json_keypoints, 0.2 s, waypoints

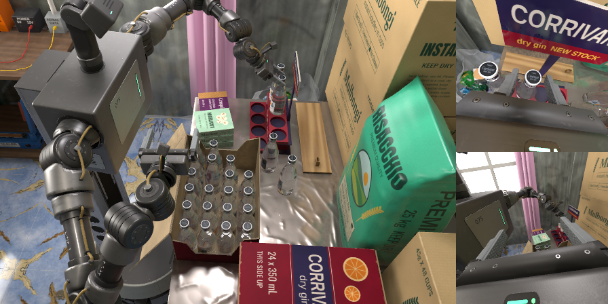R 328 -159 552, -11 99 -7, 99 12 11, 110. L 577 474 263, 76 10 -64, 13 -99 0, 53. Base. Camera 585 -768 1279, -11 62 -78, 98 20 1
{"right": {"points": [340.8, -277.8, 560.5, 263.4, -166.4, 545.2, 391.8, -151.2, 559.1]}, "left": {"points": [485.4, 461.7, 339.7, 581.4, 437.6, 262.6, 571.8, 510.0, 262.6]}, "base": [0.0, 0.0, 0.000]}

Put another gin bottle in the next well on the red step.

{"right": {"points": [340.8, -277.7, 560.5, 263.5, -166.3, 545.2, 391.8, -151.1, 559.1]}, "left": {"points": [485.5, 461.8, 340.4, 581.4, 437.3, 263.2, 571.8, 510.6, 263.3]}}
